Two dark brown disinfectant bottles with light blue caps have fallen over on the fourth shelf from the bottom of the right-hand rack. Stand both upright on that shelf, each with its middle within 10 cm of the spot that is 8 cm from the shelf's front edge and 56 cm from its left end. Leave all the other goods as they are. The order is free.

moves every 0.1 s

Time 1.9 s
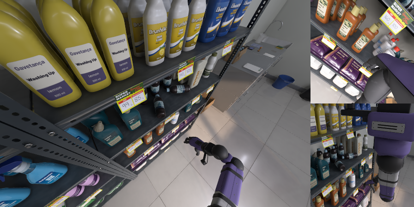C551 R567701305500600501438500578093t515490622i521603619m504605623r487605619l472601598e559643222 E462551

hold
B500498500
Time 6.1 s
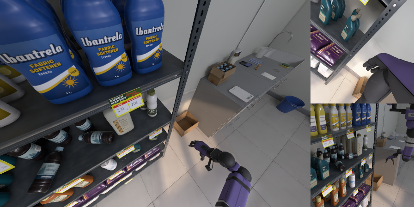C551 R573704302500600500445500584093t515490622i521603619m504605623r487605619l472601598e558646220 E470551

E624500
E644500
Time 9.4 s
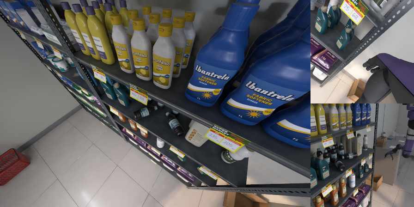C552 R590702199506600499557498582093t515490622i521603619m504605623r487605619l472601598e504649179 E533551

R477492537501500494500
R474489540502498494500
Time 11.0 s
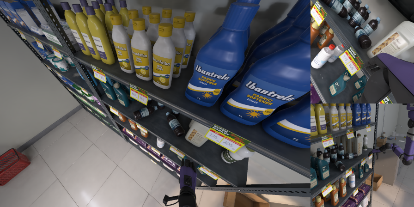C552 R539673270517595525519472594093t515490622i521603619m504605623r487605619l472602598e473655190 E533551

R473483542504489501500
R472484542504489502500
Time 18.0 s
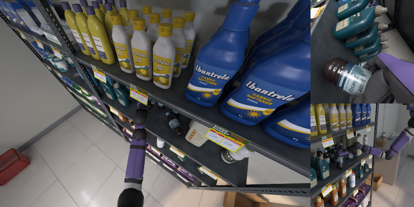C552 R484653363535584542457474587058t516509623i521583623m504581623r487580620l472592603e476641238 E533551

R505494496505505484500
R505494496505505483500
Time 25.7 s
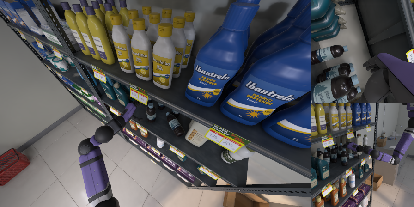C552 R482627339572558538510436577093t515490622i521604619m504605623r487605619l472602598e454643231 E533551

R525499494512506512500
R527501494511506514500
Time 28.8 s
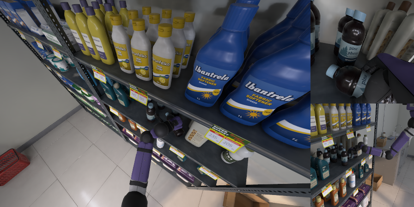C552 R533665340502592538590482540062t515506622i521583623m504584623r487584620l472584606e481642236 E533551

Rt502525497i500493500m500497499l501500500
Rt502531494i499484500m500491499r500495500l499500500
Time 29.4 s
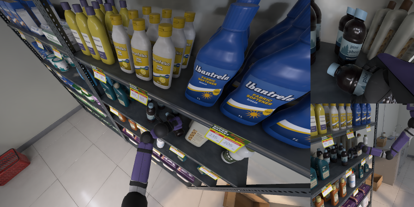C552 R532666340502593538590482541060t515510622i521585623m504585623r488585619l472587605e481642236 E533551

Rl499497501
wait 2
R500495499
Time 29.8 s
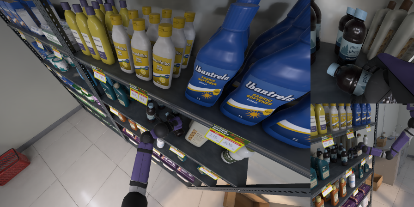C552 R532666340502593538590482541060t516510622i521585623m504585623r488585619l472587605e481642236 E533551

R498486500500501501500
R490477504504502501500
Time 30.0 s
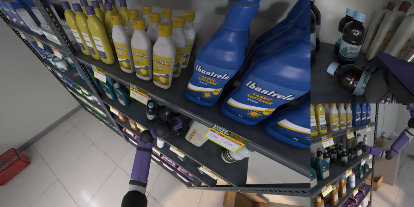C552 R532662340501592538590483540060t516509623i521584623m504584623r488584619l472586605e481642237 E533551

R480474508509502502500t501533492l501498500
R478478505513502503500
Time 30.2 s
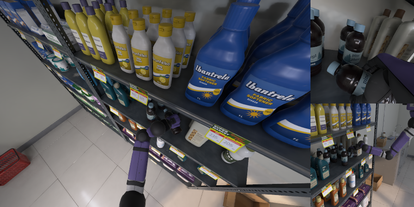C552 R528658342500590543591481538060t516509623i521584623m504584623r488584619l472585606e479642237 E533551

R483482502517503504500l501500500
R488486500518502505500t500533492l499504499
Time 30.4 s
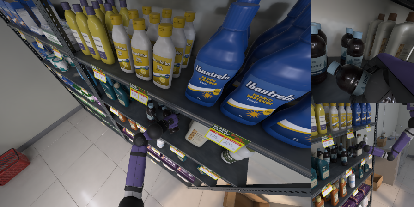C552 R523654343498583556592480533060t516509623i521584623m504584623r488584619l473585605e478644233 E533551

R491490500519502505500
R495492499519502505500l500499500
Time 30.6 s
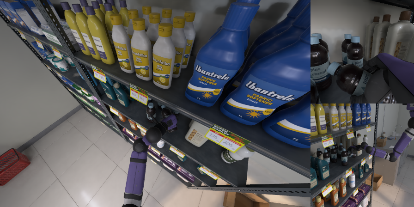C552 R522652343496574567593479528060t515509623i521584623m504584623r488585619l472588605e477647227 E533551

R495493497518501506500
R496493497518500506500m501489498l501500500
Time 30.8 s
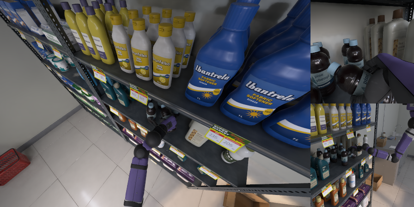C552 R521650343493564576595480525060t515509623i521584623m504585623r488585619l472586605e477649222 E533551

R496494497518499506500r500495500l500503499
R497495497518498507500
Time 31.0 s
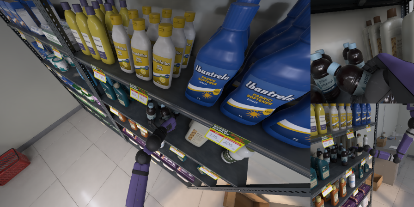C552 R520649342490554584595481524060t514510623i521584623m504585623r487585619l472588605e477651216 E533551

R498494496518498508500t502533492l500499500
R499494496518497508500
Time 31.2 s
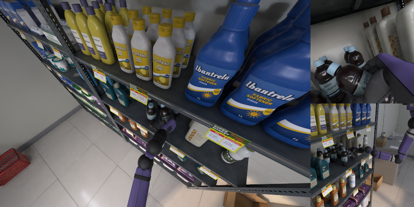C552 R519647342486541590596483523060t514510623i521584623m504585623r487585619l473587605e477652212 E533551

R498495496517497508500l499500500
R498496497517496509500t503533492l500503499
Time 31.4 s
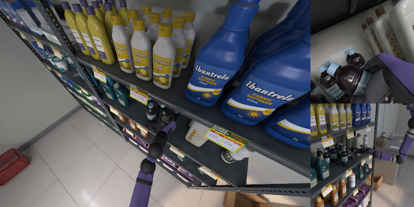C552 R518646341481529594596486524060t514510623i521584623m504585623r487585619l472587605e478653208 E533551

R498495497516495509500
R498496497516495509500
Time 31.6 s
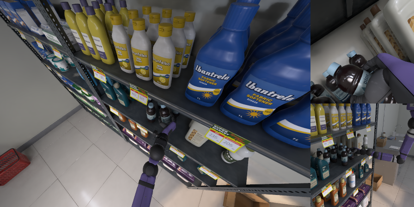C552 R518645341476516596596489526060t514510623i521584623m504585623r487585619l473590604e478653206 E533551

R498496497516495509500l500503499
R498496498515494510500
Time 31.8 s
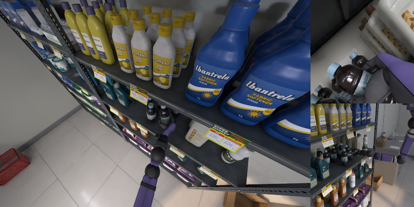C552 R517644340472503596596493529060t514510623i521584623m504585623r487585619l473591603e478653205 E533551

R497496498515493510500
R495498499515493510500
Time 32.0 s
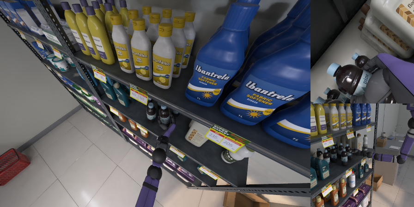C552 R516643340468493594595496532060t514510623i521584623m504585623r487585619l472592603e478653204 E533551

R493500500514492509500
R490502503513492508500
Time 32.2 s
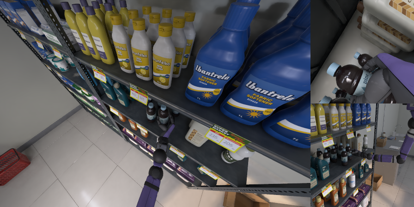C552 R515643339463481591593499537060t514510622i521584623m504585623r487585619l472592603e479653205 E533551

R487506505511493507500t505533492i499482499
R489509505506495505500
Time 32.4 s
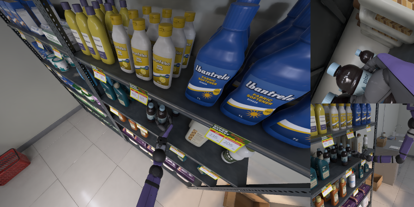C552 R511644340459470586590501543060t515510622i520584623m504585623r487585619l472592603e479653207 E533551

R494509503
R498506502
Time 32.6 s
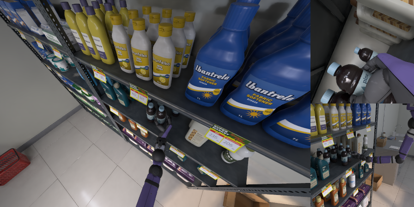C552 R510646341459470586590501544060t515510622i520584623m504585623r487585619l472592603e480653207 E533551

hold
hold
hold
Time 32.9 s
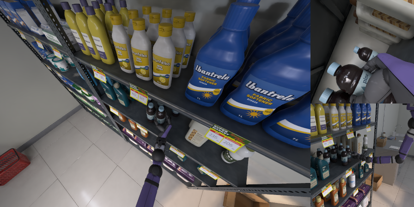C552 R510647341459470586590501544060t515510622i520584623m504585623r487585619l472592603e480653208 E533551

hold
R500498500501500500500
R500500500
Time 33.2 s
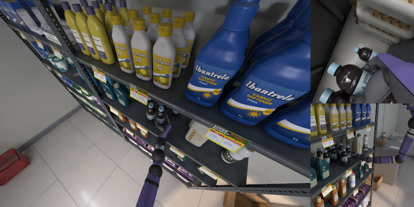C552 R510647341459470586590501544060t515510622i520584623m504585623r487585619l472592603e480653208 E533551

R500503501
R501505501
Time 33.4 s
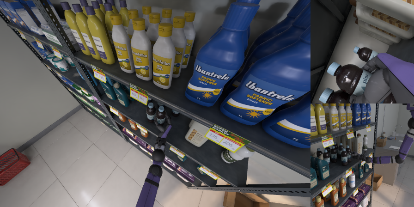C552 R510647341459469586590501544060t515510622i520584623m504585623r487585619l472592603e480653208 E533551

R500505501
R500504501t502532492i500481499
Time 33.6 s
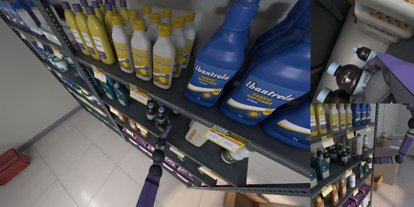C552 R511648341459469586590501544060t515510622i520584623m504585623r487585619l472592603e480653208 E533551

R500504501
R500505500
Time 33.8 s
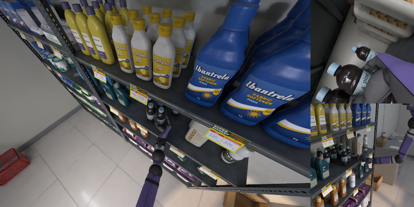C552 R510650341459469586590501544060t515510622i520584623m504585623r487585619l472592603e480652209 E533551

R500505500
R500499500
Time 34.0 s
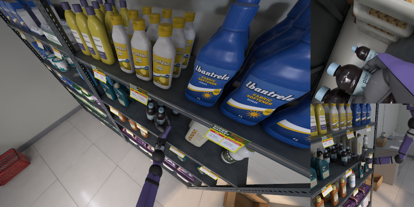C552 R510650341459469585590500544060t516510622i521584623m504585623r488585619l472592603e480652209 E533551

hold
hold
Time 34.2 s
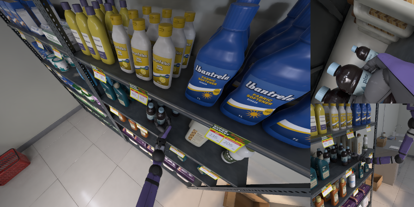C552 R510650341459469586590501544060t515510622i521584623m504585623r487585619l472592603e480652209 E533551

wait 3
R500500500t501526495i500485499m500491498r500496500
Rt500510499i500494500m500496500r500498500
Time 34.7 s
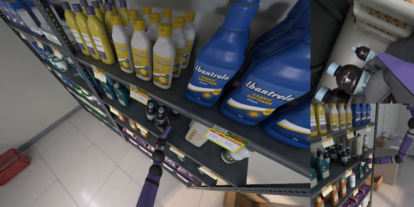C552 R510650341459469586590501544060t515510622i521585623m504585623r487585619l472592603e480652209 E533551

Rt500499500i500501500m500501500r500501500
Rt500498500i500502500m500502500r500502500l500502499
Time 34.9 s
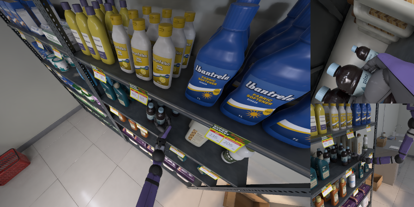C552 R510650341459469586590501544063t514507623i521586623m504586623r487586619l472592603e480652209 E533551

Rt501498500i500502500m500503500r500503500l500503499
Rt501497500i500504500m500504500r500504500l500504498
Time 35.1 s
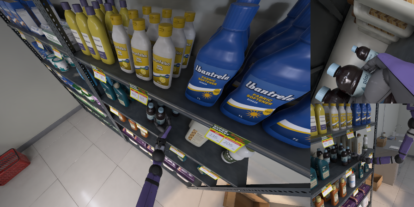C552 R510650341459469586590501544066t515506623i521587623m504588623r487587619l472595602e480652209 E533551

Rt501490499i500510498m500510500r500511500l499507496
Rt500483499i500516496m500516499r500517500
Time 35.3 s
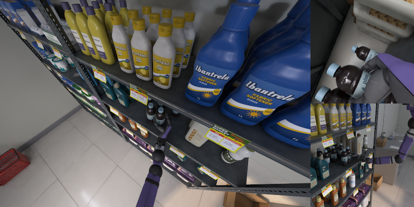C552 R510650341459469586590501544079t515500622i521594622m504594623r487595620l472599600e480652209 E533551

Rt500487500m500514500
hold
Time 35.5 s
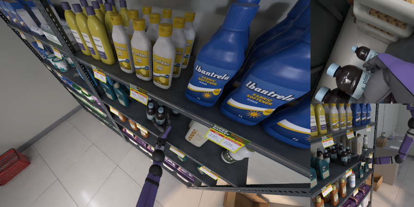C552 R510650341459469586590501544093t515490622i521603619m504604623r487605620l472601599e480652209 E533551

Rt500499500
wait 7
R501500499
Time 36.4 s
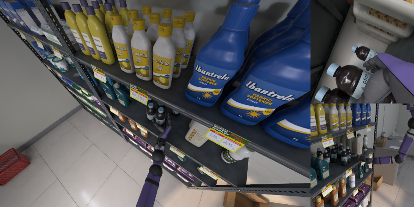C552 R510650341459469586590501544093t515490622i521604619m504605623r487605619l472601599e480652209 E533551

R503499493
R507498486
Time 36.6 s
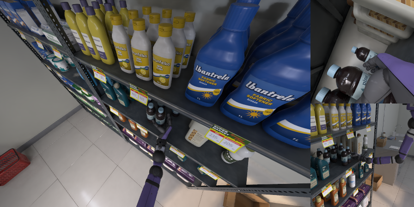C552 R511650339459469586590501544093t515490622i521604619m504605623r487605619l472601599e480653208 E533551

R511498478
R514497472
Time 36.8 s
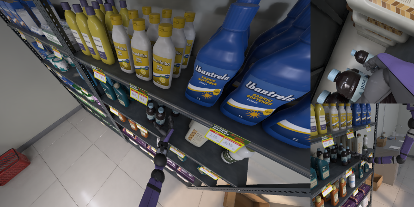C552 R514649334459469586590501544093t515490622i521604619m504605623r487605619l472601599e479653204 E533551

R515497463
R513496457
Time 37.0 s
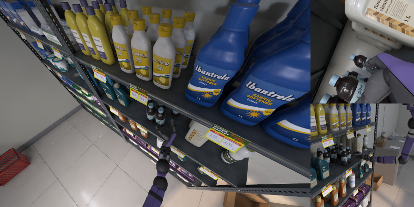C552 R517648326459469586590501544093t515490622i521604619m504605623r487605619l472601599e478654199 E533551

R503496452
R492495451
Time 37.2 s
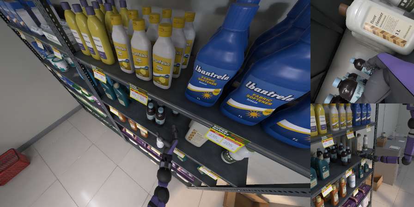C552 R517647315459470586590501544093t515490622i521604619m504605623r487605619l472601599e474655191 E533551

R483496455
R479497462
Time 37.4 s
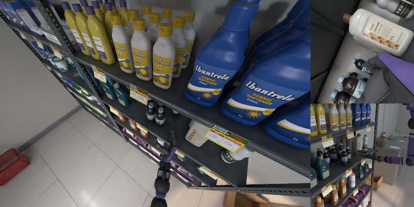C552 R515647308459470586590501544093t515490622i521604619m504605623r487605619l472601599e468654183 E533551

R477497470
R477498474
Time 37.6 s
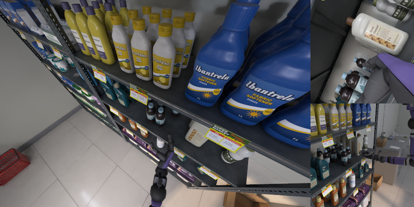C552 R508646300459470586590501544093t515490622i521604619m504605623r487605619l472601599e463653176 E533551

R480498479
R484499482
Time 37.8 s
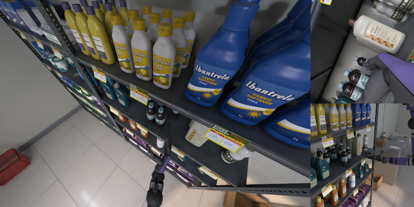C552 R504646296459470586590501543093t515490622i521604619m504605623r487605619l472601599e460652171 E533551

R490498490
hold
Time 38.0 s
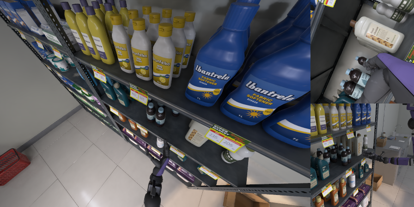C552 R503646294459469586590501544093t515490622i521604619m504605623r487605619l472601599e458651168 E533551

hold
hold
